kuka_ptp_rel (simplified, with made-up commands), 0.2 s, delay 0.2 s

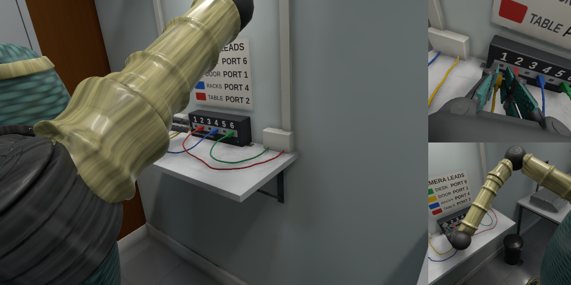R joints 115 -13 63 105 46 84 127, 662 336 74, 91 7 -42, 7 -100 -1, 15. Torso joints 560. Camera 41 -528 400, 62 69 -36, 71 -69 -11

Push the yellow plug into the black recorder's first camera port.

PTP_REL {A1 -0.16, A2 0.06, A3 -0.15, A4 -0.59, A5 -0.14, A6 -0.45, A7 -0.37}
GRIP(0.0)
